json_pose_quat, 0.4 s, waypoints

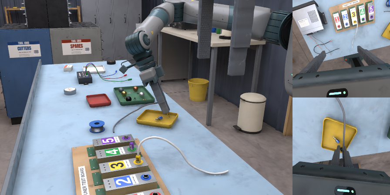R 499 -234 39, -37 14 -92, -34 -94 0, 10. L 524 229 317, 0 0 -100, 0 -100 0, 128. Camera 739 696 417, -17 -93 -33, -98 18 0
{"right": {"position": [0.499, -0.234, 0.039], "rotation": [0.036, -0.965, 0.169, 0.197], "gripper": 0.010}, "left": {"position": [0.524, 0.229, 0.317], "rotation": [0.000, 1.000, 0.000, -0.001], "gripper": 0.128}}

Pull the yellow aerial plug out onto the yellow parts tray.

{"right": {"gripper": 0.023}, "left": {"position": [0.524, 0.230, 0.317]}}
